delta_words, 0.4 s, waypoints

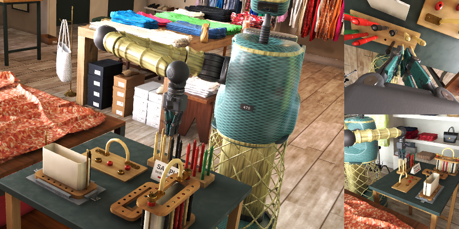R 67 650 1526, 0 100 -1, -84 1 54, 6. Base. Camera 801, 4 36 93, 99 -10 0

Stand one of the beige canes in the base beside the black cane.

R left 12 up 101 near 8 tipaway 0 close 6
